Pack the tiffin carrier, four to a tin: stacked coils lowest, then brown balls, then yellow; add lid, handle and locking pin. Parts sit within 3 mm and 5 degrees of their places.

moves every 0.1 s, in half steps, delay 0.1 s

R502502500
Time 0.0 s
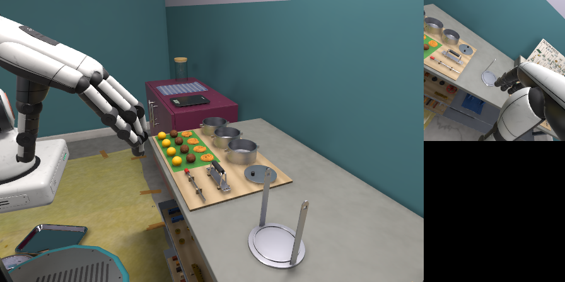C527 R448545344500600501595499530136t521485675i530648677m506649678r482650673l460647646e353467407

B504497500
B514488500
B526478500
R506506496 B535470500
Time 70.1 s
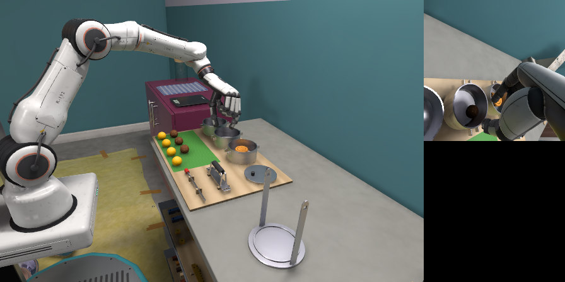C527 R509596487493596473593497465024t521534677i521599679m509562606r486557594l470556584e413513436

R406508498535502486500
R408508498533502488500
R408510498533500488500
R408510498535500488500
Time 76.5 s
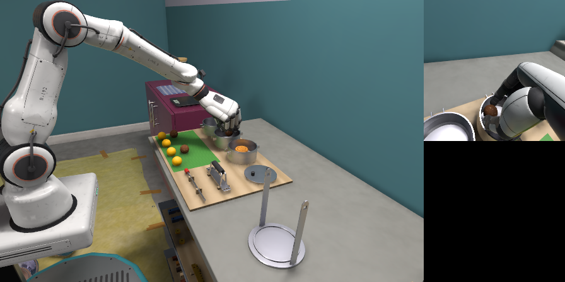C527 R518608498517594530592496461012t521542677i522588678m510563591r485560582l469558575e407505424

R498506500t500499500i500501500
Rt500498500i500501500
hold
hold
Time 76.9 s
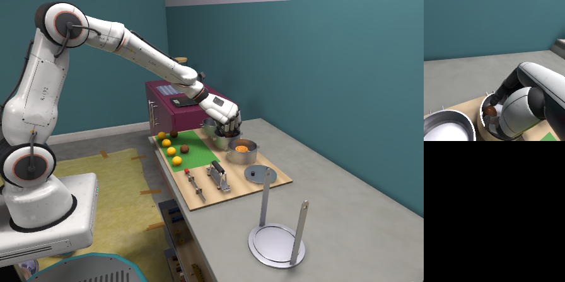C527 R518610498517594530592496461014t521541677i522589678m510563591r485560582l469558575e408505425

Rt500499500
hold
Rt500499500
hold
Rt500498500
R498498498r501500500l499500500
R500482498
R500462500t500497500i499503500
R496438500500498500500t500493500i499509500m500498504r500499503l500500502
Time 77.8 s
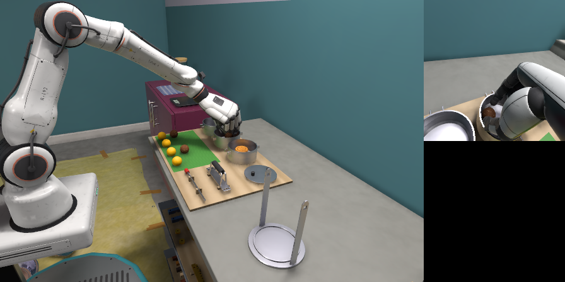C527 R518609498517594530592496461016t521539677i522590678m510563591r486560582l468558574e407505424

R490428499500492500500t500495500m500499507r499499503l500501504
R476450503500480500500r500496505l502498507
R460486504500470500500m499500503r500497505l501499504
R452504505500464500500m499500503r500498505l501499503
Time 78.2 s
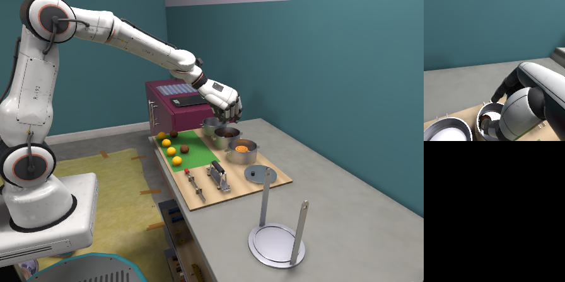C527 R515596499515594531595496468025t521533677i521599678m510562597r486558586l468558579e402502419

R452504505500462500500m500500503l500500502
R451506507500462500500m500500503r500500503
R454506505500462502500m500500503r500501502l501499502
R456506505502464502500m500500503r500501502
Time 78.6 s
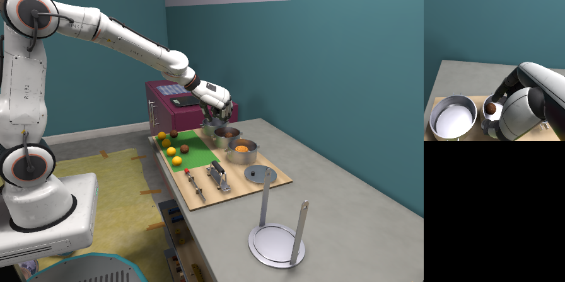C527 R505596500507594534600495495026t521533677i521599679m509561601r486556591l469557582e396499413

R458506505502466502500m500500503r500501502
R460506506500468502500m500501503l500499501
R464504506500470500500
R464506504502472500500
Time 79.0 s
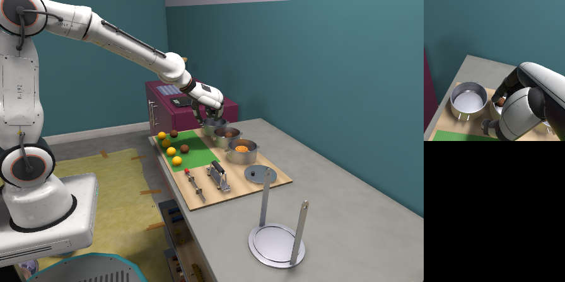C527 R495597502497594534598496520026t521533677i521599679m509561604r486557593l470556584e393498409

R464506504502472502500
R464504506502472502500
R461506508500468502500
R457506507500466502500
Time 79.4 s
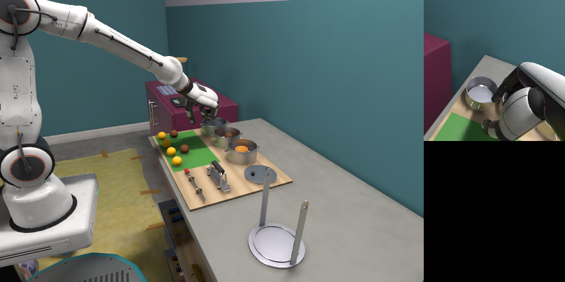C527 R487598503491594533592495540026t521533677i521599679m509562605r486557594l469555585e391497407

R453506509502464502500
R451506509502462502500
R451506509502462502500
R453506509502462502500
